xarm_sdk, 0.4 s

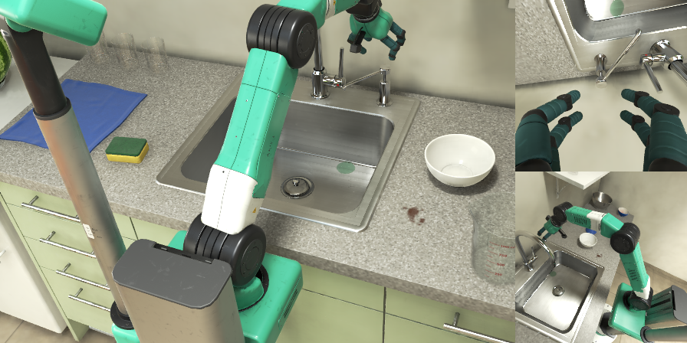R 736 -90 1105, 50 -7 -86, 13 99 0, 59, tips 18 -38 147, 18 37 146, -18 37 147, -18 -38 147. Camera -567 -456 1917, 65 38 -66, 41 -90 -11
arm.set_servo_cartesian([736.0, -90.1, 1104.7, 180.0, 30.3, 172.3])
arm.set_gripper_position(399)
arm.move_thumb(18.2, -37.7, 146.7)
arm.move_index(18.4, 37.4, 146.4)
arm.move_middle(-18.4, 37.3, 146.9)
arm.move_ring(-18.4, -37.5, 146.8)

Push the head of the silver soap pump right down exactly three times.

arm.set_servo_cartesian([665.9, -80.9, 1121.2, 180.0, 30.0, 172.3])
arm.set_gripper_position(402)
arm.move_thumb(18.4, -38.6, 146.6)
arm.move_index(18.4, 37.9, 146.5)
arm.move_middle(-18.4, 37.7, 147.0)
arm.move_ring(-18.4, -38.0, 146.9)
